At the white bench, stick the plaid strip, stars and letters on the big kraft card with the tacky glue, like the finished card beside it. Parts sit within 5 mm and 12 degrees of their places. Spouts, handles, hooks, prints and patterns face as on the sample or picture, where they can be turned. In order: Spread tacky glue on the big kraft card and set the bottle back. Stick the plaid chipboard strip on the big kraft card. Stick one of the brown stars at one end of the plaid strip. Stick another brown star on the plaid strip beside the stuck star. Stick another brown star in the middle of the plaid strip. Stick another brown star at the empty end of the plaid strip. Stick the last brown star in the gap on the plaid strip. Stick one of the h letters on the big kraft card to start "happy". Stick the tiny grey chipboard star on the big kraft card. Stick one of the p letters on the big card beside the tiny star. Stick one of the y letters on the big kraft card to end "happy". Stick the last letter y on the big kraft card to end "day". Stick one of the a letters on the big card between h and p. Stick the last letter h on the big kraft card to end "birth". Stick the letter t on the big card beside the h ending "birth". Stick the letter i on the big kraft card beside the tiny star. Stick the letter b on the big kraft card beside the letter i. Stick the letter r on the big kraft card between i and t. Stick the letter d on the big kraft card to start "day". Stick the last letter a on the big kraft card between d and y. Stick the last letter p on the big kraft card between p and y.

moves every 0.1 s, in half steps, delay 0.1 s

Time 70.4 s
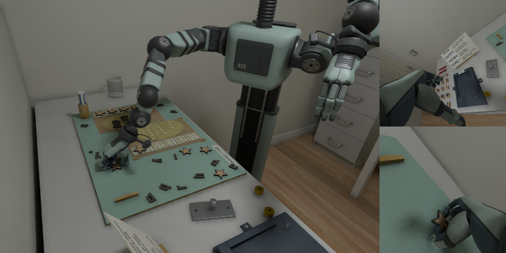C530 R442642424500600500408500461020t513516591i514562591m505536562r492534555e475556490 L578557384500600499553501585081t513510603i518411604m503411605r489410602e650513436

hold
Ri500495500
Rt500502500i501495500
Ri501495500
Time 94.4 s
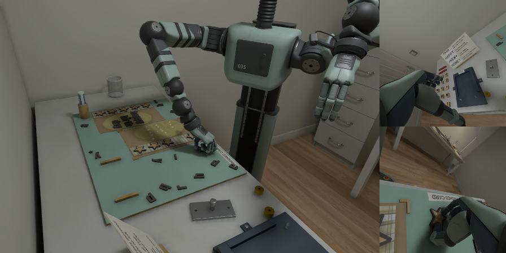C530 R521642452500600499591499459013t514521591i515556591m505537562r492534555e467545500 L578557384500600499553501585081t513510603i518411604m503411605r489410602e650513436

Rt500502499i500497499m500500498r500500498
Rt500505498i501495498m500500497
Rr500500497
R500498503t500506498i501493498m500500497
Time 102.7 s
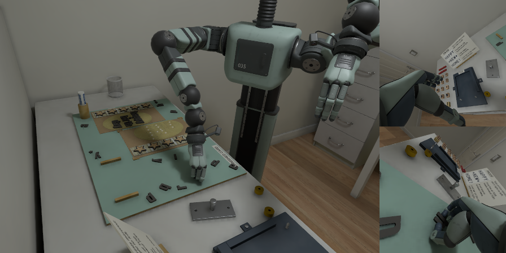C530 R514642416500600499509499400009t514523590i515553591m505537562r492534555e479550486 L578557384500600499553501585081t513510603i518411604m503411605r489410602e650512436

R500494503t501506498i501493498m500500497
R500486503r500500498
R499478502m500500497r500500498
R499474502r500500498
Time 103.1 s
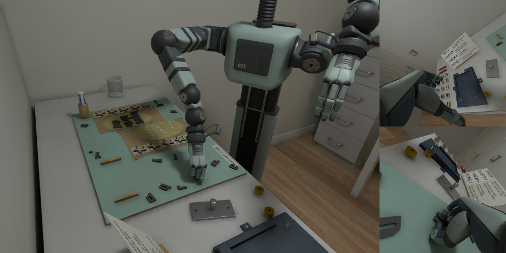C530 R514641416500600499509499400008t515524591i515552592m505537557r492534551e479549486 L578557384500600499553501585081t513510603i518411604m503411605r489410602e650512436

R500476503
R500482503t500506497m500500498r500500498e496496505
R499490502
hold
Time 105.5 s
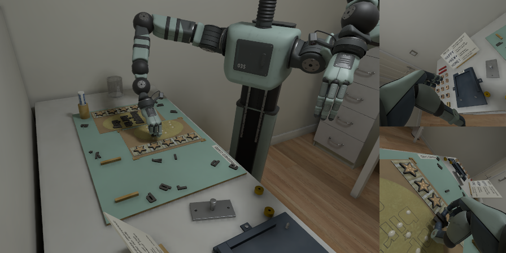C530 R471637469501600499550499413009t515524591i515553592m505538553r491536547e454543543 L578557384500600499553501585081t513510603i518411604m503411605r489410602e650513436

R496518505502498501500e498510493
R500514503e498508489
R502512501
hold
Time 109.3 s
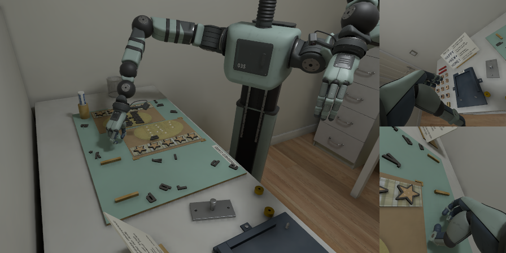C530 R436637456500600500459500409015t514521591i514559592m505537562r492534555e454546534 L578557384500600499553501585081t513510603i518411604m503411605r489410602e650513436

R435496470499556502500
R444496475500550500500
R456498482500538500500
R467498485500530500500
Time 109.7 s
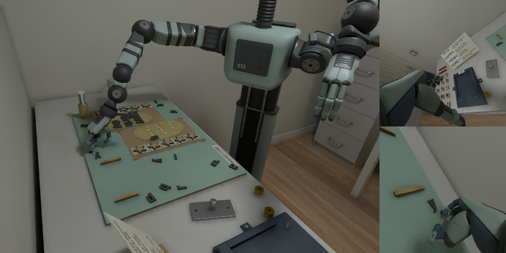C530 R420636448500600499422500437015t514521591i514559592m505537562r492534555e457549518 L578557384500600499553501585081t513510603i518411604m503411605r489410602e650513436

R476498489499522502500
R484498495500514503500
R491498498502508501500
R498498499500502500500
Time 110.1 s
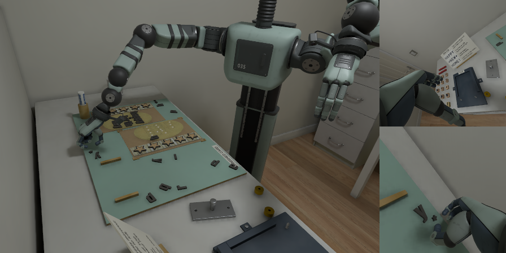C530 R415637446500600499414499449015t514521591i514559592m505537562r492534555e459550513 L578557384500600499553501585081t513510603i518411604m503411605r489410602e650513436

hold
hold
R502498504
hold
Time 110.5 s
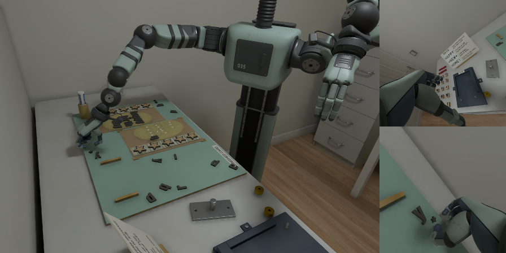C530 R415637446500600499414499449015t514521591i514559592m505537562r492534555e459550513 L578557384500600499553501585081t513510603i518411604m503411605r489410602e650513436

hold
R500508500500502500500i500498499
R498518496500504500500t500505498i501494497m500500499r500500499
R498522496500504500500t500501500i500498500m500500501r499500500
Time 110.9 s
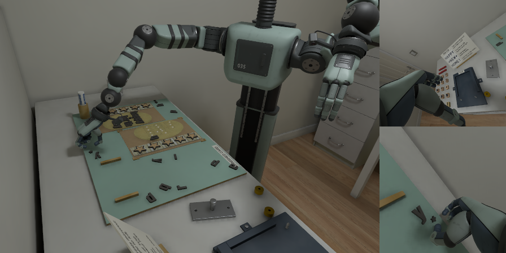C530 R414638446500600499413500450014t514521591i514558592m505537562r492534555e460552512 L578557384500600499553501585081t513510603i518411604m503411605r489410602e650513436

R500520497t500504499i500497499m500499500r500500499
R502516501t501508497i501493497m500500498r500500498
R500510503t500499500i500501500m499500500r500500501
R500504503t500497501m500500501
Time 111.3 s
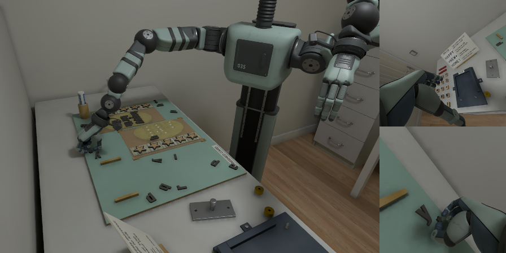C530 R414642445500600500413500451007t514525589i515553590m505536562r492534554e460554510 L578557384500600499553501585081t513510603i518411604m503411605r489410602e650513436

hold
hold
hold
Ri499502502
hold
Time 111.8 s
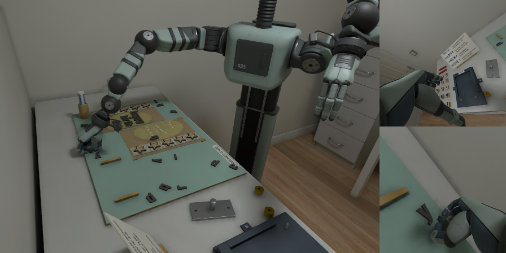C530 R414642445500600499413499451011t514523590i514555591m505536562r491534556e461555510 L578557384500600499553501585081t513510603i518411604m503411605r489410602e650513436

Rt500503500i500497501
Rt500505500i500496500
Ri501495500
Ri500495500
Ri500496500
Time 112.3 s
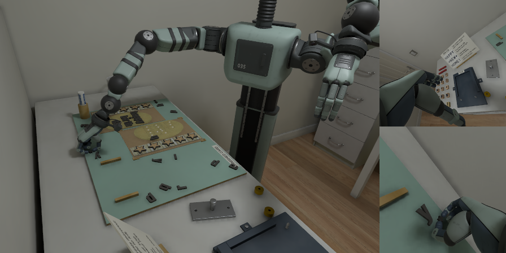C530 R414643445500600499413499451004t514527590i515551591m505536562r491534556e461555510 L578557384500600499553501585081t513510603i518411604m503411605r489410602e650513436

Rt500497500i500501500
Rt500499499i500500499m500500499r500500499
Rm500500498r500500498
R502496501t500501500i500498500m500500497r500500497
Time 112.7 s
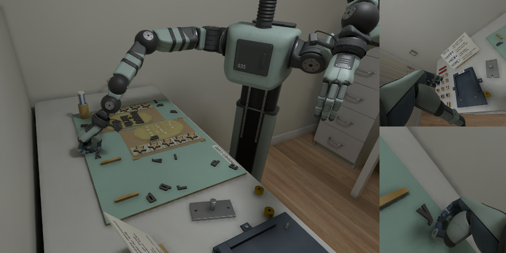C530 R414643445500600499413500451005t514526590i515550591m505536562r491534555e461555510 L578557384500600499553501585081t513510603i518411604m503411605r489410602e650513436

R502490501
R500480503m500500498r500501498
R500474503t500501500
R500474503t500502500i500499500
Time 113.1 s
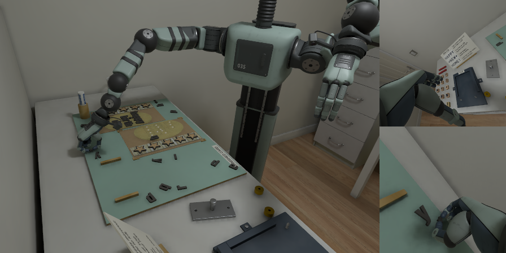C530 R414639445500600500413500451004t514526590i515549591m506537559r491534552e460553511 L578557384500600499553501585081t513510603i518411604m503411605r489410602e650513436

R502480501
R500490503i500498500
R500494503
hold
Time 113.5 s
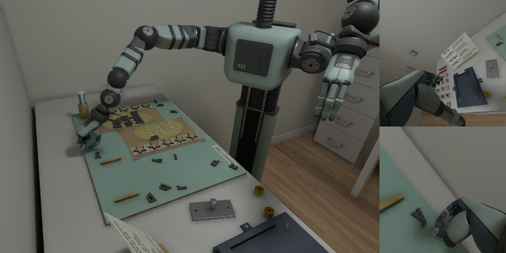C530 R414637445500600499413500451003t514527591i515549592m506536559r491535552e460551511 L578557384500600499553501585081t513510603i518411604m503411605r489410602e650513436

Rt500502499i500498499
hold
R511498508500506500500
R527498518500514500500
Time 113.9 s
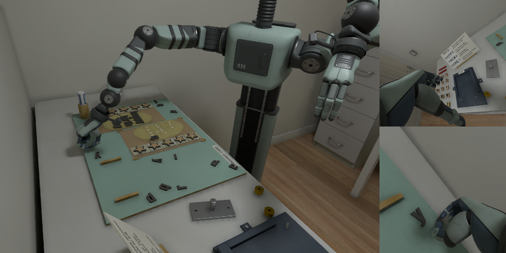C530 R415637446500600500412500453003t514527590i515549592m506536559r491535552e460551512 L578557384500600499553501585081t513510603i518411604m503411605r489410602e650513436

R544498528500520500500
R557498538500528500500
R568498549500536500500e497498508
R580498556501540498500
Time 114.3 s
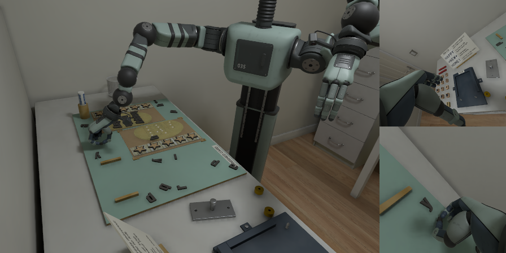C530 R424637452500600499405500469003t514527590i515549592m506536559r491535552e459548514 L578557384500600499553501585081t513510603i518411604m503411605r489410602e650513436

R585498560501542498500
R588496559500544500500e514492468
R588498559502546501500e526476452
R588498559503546500500e537470438
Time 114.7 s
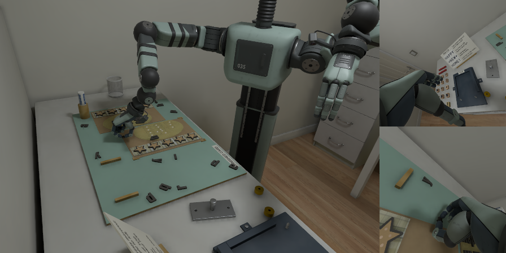C530 R445636466500600499400500504003t514527590i515549592m506536559r491535552e461545510 L578557384500600499553501585081t513510603i518411604m503411605r489410602e650513436

R587498561503546500500e542466439
R586496563500546500500e549466439
R579498558500542500500e548468446
R570498550503538500500e541476456
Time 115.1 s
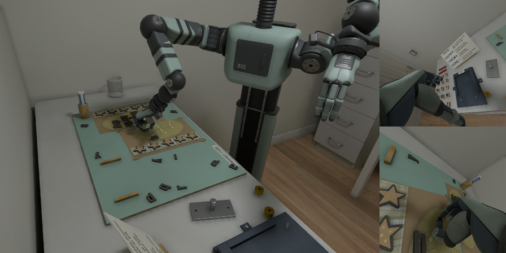C530 R462636477500600498405500533003t514527590i515549592m506536559r491535552e468540500 L578557384500600499553501585081t513510603i518411604m503411605r489410602e650513436

R551504539503528500500e535484464
R535510527501518498500e533490470
R519516515501510498500e521498479
R507518508e515506484
